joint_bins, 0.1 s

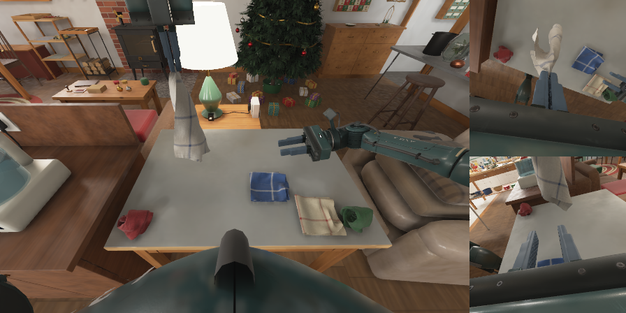R joints 73 52 -94 77 -11 61 -105, 510 -152 959, 0 98 -22, 100 0 0, 32. L joints 123 20 -103 63 -62 103 53, 527 133 1192, 0 0 -100, 19 -98 0, 2. Torso joints 390. Base. Head 0 45. Camera 111 0 1320, 71 0 -71, 0 -100 0

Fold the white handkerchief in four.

128 128 128 128 128 128 128 74 128 128 128 128 128 128 128 7 128 128 128 128 128 128
